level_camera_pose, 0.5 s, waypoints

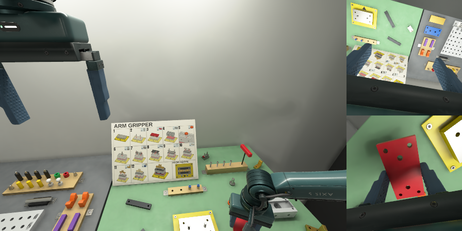R 231 535 247, 0 100 0, -94 0 33, 55. L -168 88 187, 0 100 0, -99 0 -11, 110. Base. Head -6 26. Camera 599, 0 44 90, 100 0 0
R558634312500600500406500533055 L458522297500600500401500489110 B500500500 E500500

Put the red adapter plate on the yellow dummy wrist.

R531627314500600500463500593045
